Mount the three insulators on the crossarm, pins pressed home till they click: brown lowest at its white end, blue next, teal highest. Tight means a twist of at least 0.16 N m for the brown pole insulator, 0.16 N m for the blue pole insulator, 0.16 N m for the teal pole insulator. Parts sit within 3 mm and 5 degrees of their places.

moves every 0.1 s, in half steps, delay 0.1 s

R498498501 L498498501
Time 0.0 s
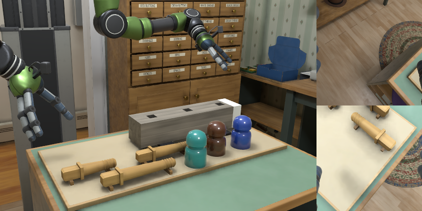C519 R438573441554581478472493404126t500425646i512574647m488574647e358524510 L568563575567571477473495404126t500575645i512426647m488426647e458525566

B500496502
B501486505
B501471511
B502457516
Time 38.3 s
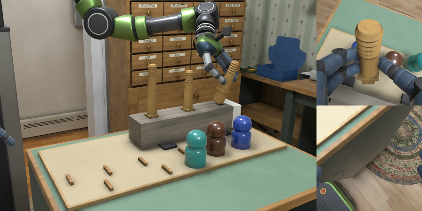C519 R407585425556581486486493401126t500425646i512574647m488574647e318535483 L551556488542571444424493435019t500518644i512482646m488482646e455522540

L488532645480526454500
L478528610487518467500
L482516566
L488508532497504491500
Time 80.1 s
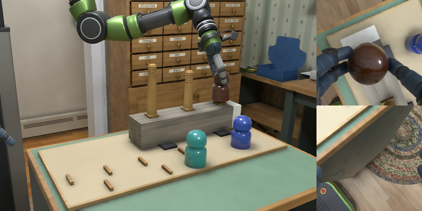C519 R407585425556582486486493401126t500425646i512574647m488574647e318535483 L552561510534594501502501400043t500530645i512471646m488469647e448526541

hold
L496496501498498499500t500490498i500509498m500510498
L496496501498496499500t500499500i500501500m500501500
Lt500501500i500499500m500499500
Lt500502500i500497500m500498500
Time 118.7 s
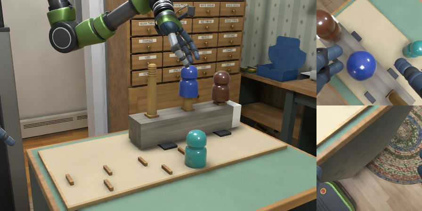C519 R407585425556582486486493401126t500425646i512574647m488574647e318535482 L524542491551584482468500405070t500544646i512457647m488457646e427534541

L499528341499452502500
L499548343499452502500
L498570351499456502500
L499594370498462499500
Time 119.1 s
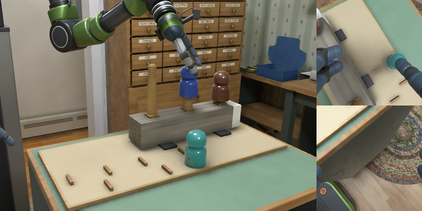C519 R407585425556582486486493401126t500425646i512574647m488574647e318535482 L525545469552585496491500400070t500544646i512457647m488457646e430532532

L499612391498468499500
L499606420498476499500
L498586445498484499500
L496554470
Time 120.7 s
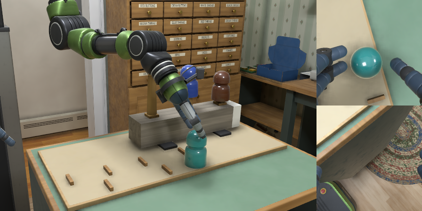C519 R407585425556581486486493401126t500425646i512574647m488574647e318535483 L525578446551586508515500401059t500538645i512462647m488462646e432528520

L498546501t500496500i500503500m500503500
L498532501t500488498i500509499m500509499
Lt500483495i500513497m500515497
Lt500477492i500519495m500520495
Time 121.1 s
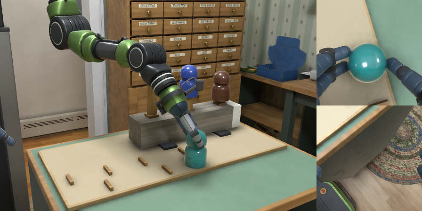C519 R407585425556581486486493401126t500425646i512574647m488574647e318535483 L525584446551586508515500401046t500530645i512468646m488467646e433528520

hold
Lt500477492i500521495m500523495
hold
L496498501
L496480501
L496456501
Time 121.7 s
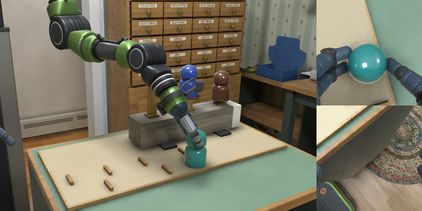C519 R407585425556581486486493401126t500425646i512574647m488574647e318535483 L525585446551586508515500401043t500528644i512469646m488468646e433528520

L495422503
L494392507499498498500
L482364518499490498500
L472342529500484500500
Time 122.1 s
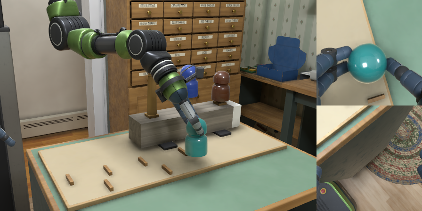C519 R407585425556582486486493401126t500425646i512574647m488574647e318535483 L525574447551586508515500401043t500528644i512469646m488468647e432529521

L463328541500476500500
L457324548500472500500
L453324553500470500500
L450326556500466500500
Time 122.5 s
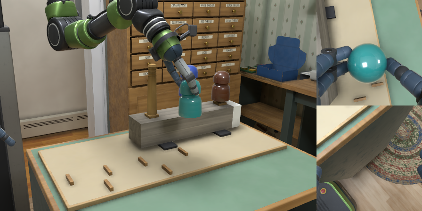C519 R407585425556582486486493401126t500425646i512574647m488574647e318535483 L520549452550585513526499403043t500528644i512469646m488468647e430529522

L443332564502462501500
L432348576502454501500
L416394594502444501500
L403444607500436500500
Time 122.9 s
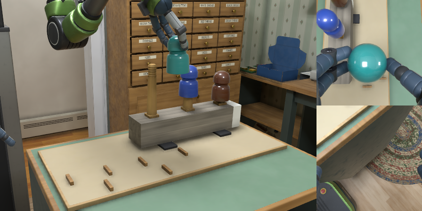C519 R407585425556582486486493401126t500425646i512574647m488574647e318535483 L511525462547585523544499410043t500528644i512469646m488468647e431528518

L411488601500440500500
L428510581500452500500
L455512551502468501500
hold
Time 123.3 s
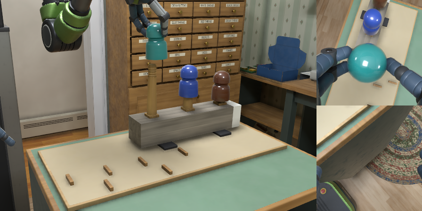C519 R407585425556581486486493401126t500425646i512574647m488574647e318535483 L498522477538586534568499427043t500528644i512469646m488468647e426531521

L490502512502492501500
hold
L497498503
hold
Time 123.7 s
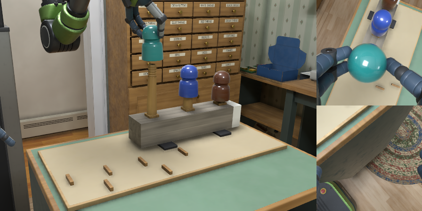C519 R407585425556582486486493401126t500425646i512574647m488574647e318535483 L497523479536586537572500430043t500528644i512469646m488468647e424531523

hold
hold
L498506501
L499518502
L499534502
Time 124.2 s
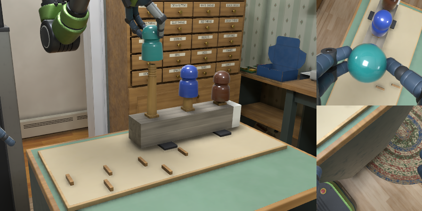C519 R407585425556581486486493401126t500425646i512574647m488574647e318535483 L497523479536585537572500430043t500528644i512469646m488468647e424531523

L498548501
L498556501
L497560503
L498554501
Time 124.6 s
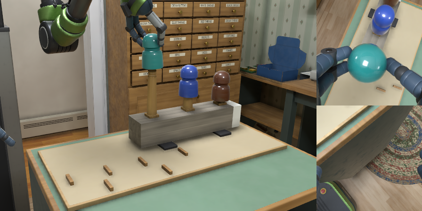C519 R407585425556582486486493401126t500425646i512574647m488574647e318535483 L497529479536585537572500430043t500528644i512469646m488468647e422533526

L498544501
L498532501
L498526501
L498522501
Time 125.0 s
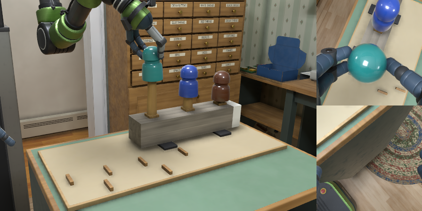C519 R407585425556582486486493401126t500425646i512574647m488574647e318535483 L497537479536585537572500430043t500528644i512469646m488468647e419534530

L498520501
L498516501
L498510501
L498510501
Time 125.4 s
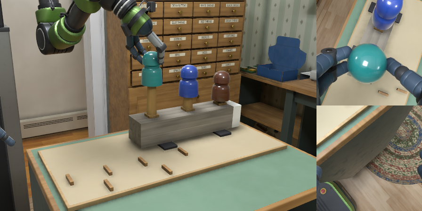C519 R407585425556581486486493401126t500425646i512574647m488574647e318535483 L497540479536585537572500430043t500528644i512469646m488468647e418534531

hold
hold
L495506503500540500500t500480494i500518495m500521494
L494502507499580502500t500484496i500516496m500518495
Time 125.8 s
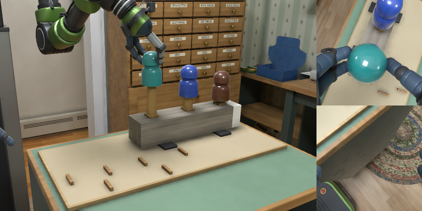C519 R407585425556581486486493401126t500425646i512574647m488574647e318535482 L497540479537585537571500430043t500528644i512469646m488468646e418534531

L491500510500614500500t500486497i500514497m500516496
L490500512498628499500t500488498i500512498m500514497
L492502512498634499500t500488498i500510498m500513498
L494502513498636499500t500489498i500509498m500511498
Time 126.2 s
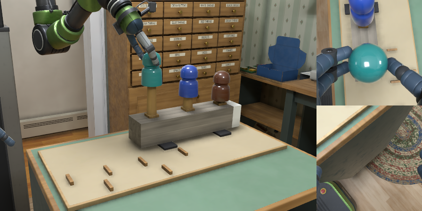C519 R407585425556581486486493401126t500425646i512574647m488574647e318535482 L496541479550586514524501403044t500530645i512470646m488469646e412536540

L495502511498636499500i500508498m500510498
L497502510498630499500t500492499i500506499m500507499
L498502508498594499500t500497500i500502500m500503500
L497502503498546499500t500501500i500499500m500499500
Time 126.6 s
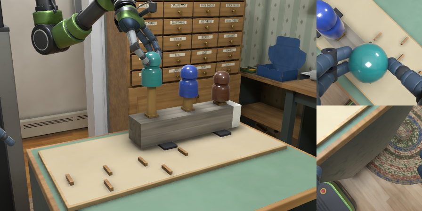C519 R407585425556581486486493401126t500425646i512574647m488574647e318535482 L496541480547586479457501410044t500531645i512470646m488468646e411536544

L496504499499472502500t500502500i500498500m500498500
L495504494499408502500t500503500i500497500m500497500
L495502490500366500500t500504500i500496500m500496500
L495496488499348498500t500501500i500503500m500503500
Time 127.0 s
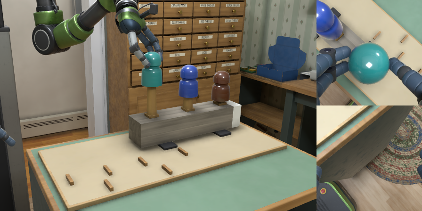C519 R407585425556582486486493401126t500425646i512574647m488574647e318535482 L496542480548586485469501405050t500534645i512467646m488466646e412536544

L500494487497340495500t500497500i500502500m500502500
L504492487497342495500t500492499i500506499m500506499
L503492488496380493500t500488498i500507499m500508499
L500492492497436495500i500508499
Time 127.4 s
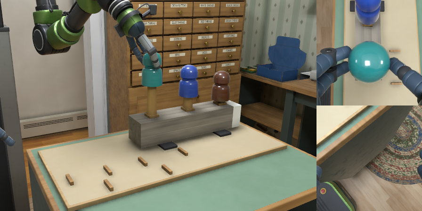C519 R407585425556581486486493401126t500425646i512574647m488574647e318535482 L496542480543586526549502413046t500532645i512469646m488468646e413536539

L496494501497514495500t500490498i500509499m500509499
L491496508499580498500t500490498i500510499m500510499
L490496514500628500500i500510498
L490496514498650499500i500509498
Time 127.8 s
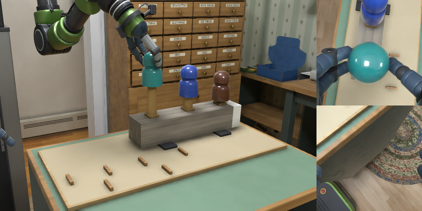C519 R407585425556582486486493401126t500425646i512574647m488574647e318535483 L496542479545586524545501411044t500531645i512470647m488469646e414536537

L495496511498660499500m500508498
L498496508494656498500t500491498i500507498m500506498
L499494504495618496500t500497500i500503500m500502500
L498494501494564498500t500501500i500499500m500499500
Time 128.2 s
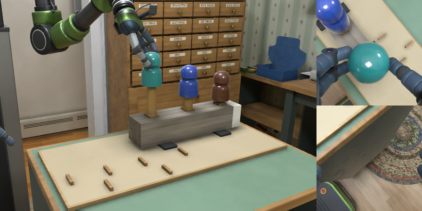C519 R407585425556581486486493401126t500425646i512574647m488574647e318535482 L496542480548586484467501406045t500531645i512470646m488469646e410537544

L497496497498486499500t500502500i500498500m500498500
L495496494500420500500t500503500i500497500m500497500
L494498492500372500500t500504500i500496500m500496500
L497496491499350498500t500497500i500503500m500503500
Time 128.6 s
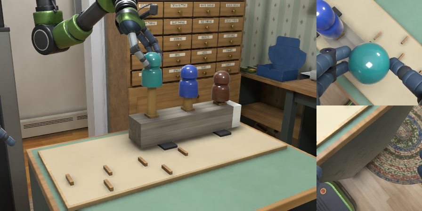C519 R407585425556582486486493401126t500425646i512574647m488574647e318535482 L496542480549586486471501404050t500534645i512467647m488466647e411536544

L500494487497342495500m500503500
L504492487497344495500t500491498i500507499m500507499
L503492488495384494500t500489497i500509498m500508498
L502492494497438495500
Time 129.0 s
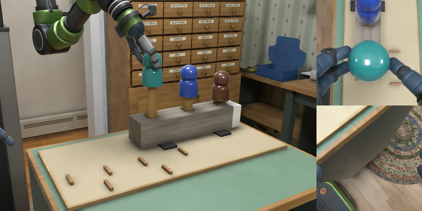C519 R407585425556581486486493401126t500425646i512574647m488574647e318535482 L496543480543586527549502413046t500532645i512469647m488469646e413536539

L496494501497516495500t500489498i500510498m500508499
L491496508499582498500
L490496514501628498500t500490498i500510498
L492496514498650499500
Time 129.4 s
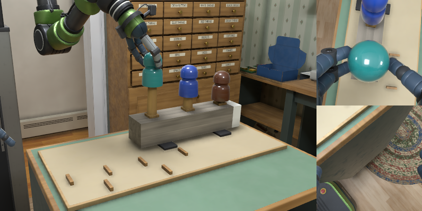C519 R407585425556582486486493401126t500425646i512574647m488574647e318535483 L496542479545586524545501411044t500531645i512469647m488470646e414536537

L495496511498658499500
L500496508496656499500t500492498i500508498m500505499
L499494504495618496500t500497500i500503500m500502500
L499494502494566498500t500501500i500499500m500499500
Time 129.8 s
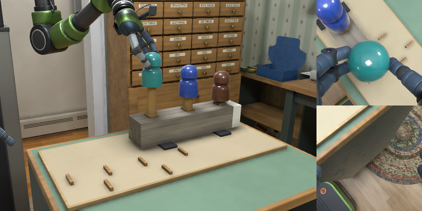C519 R407585425556581486486493401126t500425646i512574647m488574647e318535482 L496543480548586485467502406044t500531645i512469647m488470646e410537545

L497494497496488499500t500502500i500498500m500498500
L495496494500420500500t500503500i500497500m500497500
L494496492500372500500t500504500i500496500m500496500
L497496491499350498500t500501500i500504500m500503500
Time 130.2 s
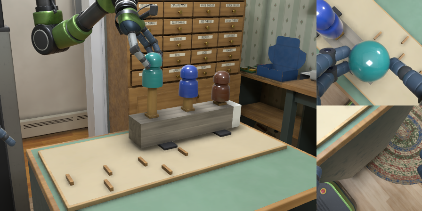C519 R407585425556582486486493401126t500425646i512574647m488574647e318535482 L496543480549586486472501404050t500534645i512467647m488468647e411536544

L502494488497342495500t500496500i500504500
L504494487497346495500t500491499i500508499m500507499
L503494488497384495500t500487498i500508498m500508498
L500492494497438495500i500508498
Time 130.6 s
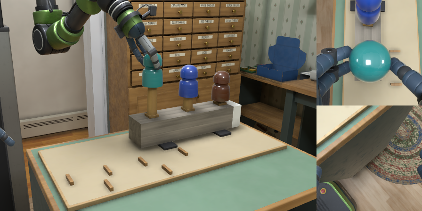C519 R407585425556581486486493401126t500425646i512574647m488574647e318535482 L496543480543586527549502413046t500532645i512469647m488470646e413536539

L496494501497516495500t500489498i500510498m500509499
L493496508499582498500i500511498
L490496514498628499500
L492496514498650499500m500509498
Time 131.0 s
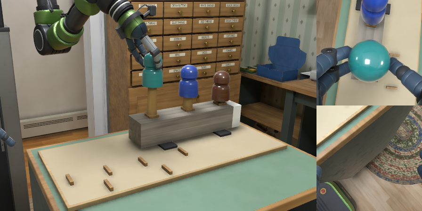C519 R407585425556581486486493401126t500425646i512574647m488574647e318535483 L496543479545586524545501411044t500531645i512469647m488471647e414536537

L495496511498658499500
L498496508497658497500t500492498i500508498m500506498
L499494504495620496500t500497500i500503500m500502500
L499494502494570498500t500501500i500499500m500499500
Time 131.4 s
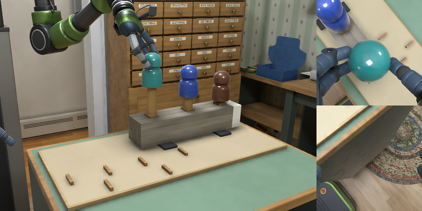C519 R407585425556581486486493401126t500425646i512574647m488574647e318535482 L496543480548586485467502406044t500532645i512470647m488471646e410537545

Lt500502500i500498500m500498500
Lt500503500i500497500m500497500
Lt500504500i500496500m500496500
Lt500504500i500495500m500493500
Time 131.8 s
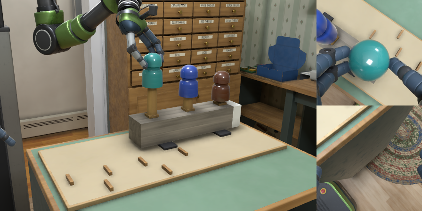C519 R407585425556582486486493401126t500425646i512574647m488574647e318535482 L496543480544586473448500414050t500534645i512467647m488468647e412536544

Li500497500m500495500
hold
Lt500501500
hold
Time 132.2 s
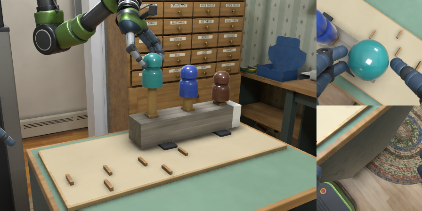C519 R407585425556582486486493401126t500425646i512574647m488574647e318535482 L496543480544586473448500414057t500537645i512463647m488463647e413536544

L498498499500478500500
L497498495500434500500
L498498491500388500500
L499498489501358498500
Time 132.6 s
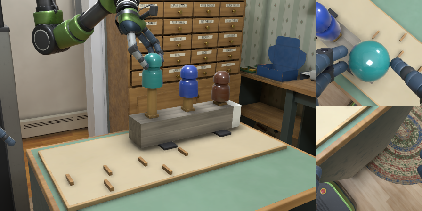C519 R407585425556582486486493401126t500425646i512574647m488574647e318535482 L496543480547586482463500407058t500538645i512463647m488463647e411536544

L500496487499346496500t500495500i500505500m500505500
L502492486497342495500
L504492487496362493500t500495500i500505500m500505500
Lt500501500i500505500m500505500
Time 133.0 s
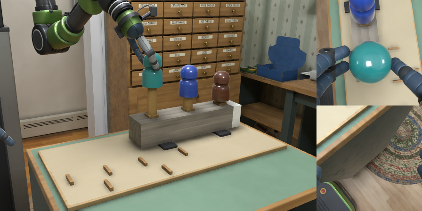C519 R407585425556581486486493401126t500425646i512574647m488574647e318535482 L497543480545586522541502409051t500534645i512467647m488467647e412536541

L499494498497476495500t500497499i500503499m500503499
L493496504499552498500t500493499i500506499m500506499
L490498512500608500500t500488498i500509498m500508498
L490498514500644500500m500508499
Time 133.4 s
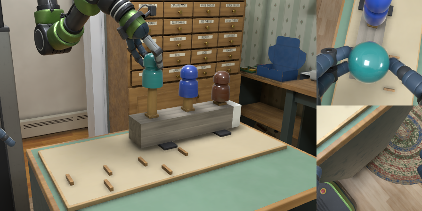C519 R407585425556582486486493401126t500425646i512574647m488574647e318535483 L497543479544586527552501414046t500532645i512469647m488469646e415535536

L494498515498658499500t500489498i500510498m500508499
L497498512496664499500
L497496510497644497500t500494499i500505499m500504499
Lt500499500i500501500m500500499
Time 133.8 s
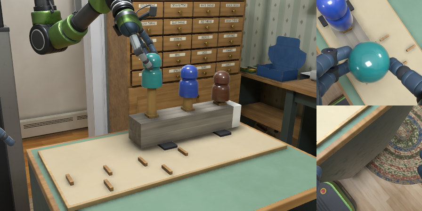C519 R407585425556581486486493401126t500425646i512574647m488574647e318535482 L496543480549586488474501403044t500531645i512470647m488470647e409537545

L498494499497528497500t500502500i500498500m500498500
L497496495498450499500t500503500i500497500m500497500
L496496493500392500500t500504500i500496500m500496500
L495496490500356500500t500505500i500495500m500496500
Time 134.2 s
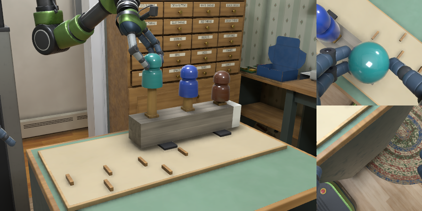C519 R407585425556582486486493401126t500425646i512574647m488574647e318535482 L496543480548586481462501408050t500534645i512467647m488467646e411536544

L497494489499342498500t500499500i500502500m500501500
L502492486497338495500t500493499i500506499m500506499
L506492487496360493500t500495500i500505499m500505500
L503492490496406493500t500500501i500501500m500500501
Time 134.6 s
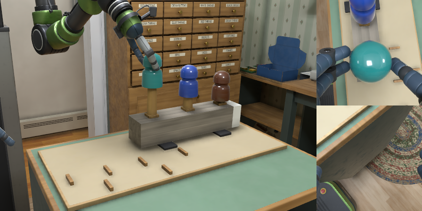C519 R407585425556581486486493401126t500425646i512574647m488574647e318535482 L496543480545586522541503409048t500534645i512468646m488468646e412536541

L499494498497476495500t500497500i500502500m500501500
L493496504499552498500t500493499i500506499m500506499
L490498512500610500500t500490497i500508498m500508498
L492498514500644500500t500492498
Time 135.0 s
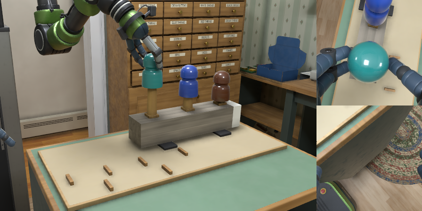C519 R407585425556582486486493401126t500425646i512574647m488574647e318535483 L497543479544586527552501414046t500532645i512469646m488469646e415536536

L494498513498658499500t500489498i500510499m500508499
L497498510496664499500i500509499
L498496508494642498500t500494499i500505499m500504499
L499496504494596498500t500499500i500500499m500500499
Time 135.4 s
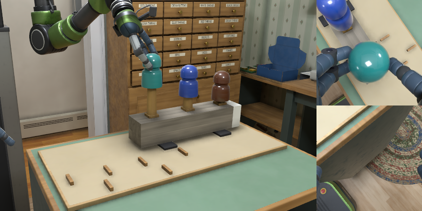C519 R407585425556581486486493401126t500425646i512574647m488574647e318535482 L496543480549586489474502403045t500531645i512469647m488470646e409537545

L498496499496528499500t500502500i500499500m500499500
L497496495498450499500t500503500i500497500m500498500
L496496493500392500500t500504500i500496500m500496500
L497496491500360500500
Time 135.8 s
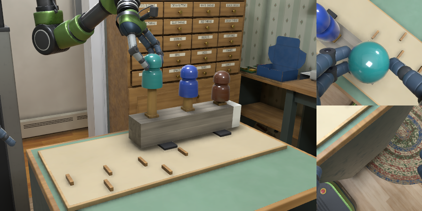C519 R407585425556582486486493401126t500425646i512574647m488574647e318535482 L496544480547586481462501408049t500534645i512467646m488468646e411536544

L497494489499348498500t500500501i500501500m500500501
L502492488497342495500t500494500i500505500m500505500
L504492487496358493500t500500501i500505500m500505500
L503492490496402493500t500499500i500501500m500501500
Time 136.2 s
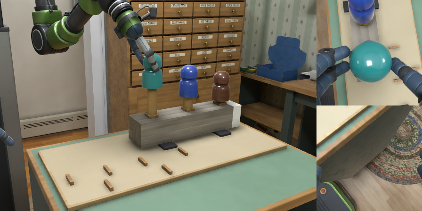C519 R407585425556581486486493401126t500425646i512574647m488574647e318535482 L496544480545586521539502408049t500534646i512468646m488468647e411536541

L499494496497468495500t500496499i500501500m500502500
L494496505499544498500t500491498i500504499m500505499
L491498510501604498500t500489497i500507498m500508498
L492498514501638498500t500491498i500508499
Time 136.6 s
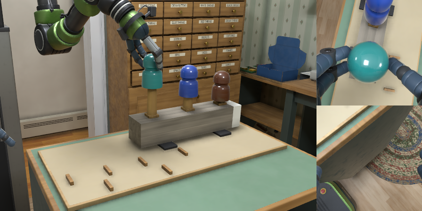C519 R407585425556582486486493401126t500425646i512574647m488574647e318535483 L497543479543586528553501415046t500531645i512468646m488468647e415535536

L494498515498652499500t500490498i500509499m500509498
L497498512498660499500
L498496508496648499500t500493499i500505499m500506499
L499494504494606498500t500498500i500501500m500501500
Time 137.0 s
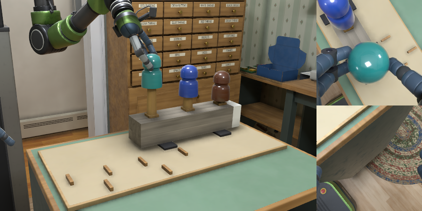C519 R407585425556581486486493401126t500425646i512574647m488574647e318535483 L496544480550586491478502402045t500531645i512470646m488469646e409537545

L498494501496544499500t500501500i500499500m500499500
L497496497498464499500t500503500i500497500m500497500
L496498493500402500500t500504500i500496500m500496500
L495496490500364500500i500496500m500496500
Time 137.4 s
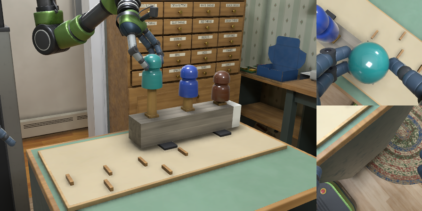C519 R407585425556582486486493401126t500425646i512574647m488574647e318535482 L496544480547586479459500409049t500533645i512467646m488467646e411536544

L497494489499348498500t500496500i500504500m500505500
L502492488497342495500t500496500i500504500m500503500
L506492487498350493500t500500501
L503492488496394493500t500499500i500501500
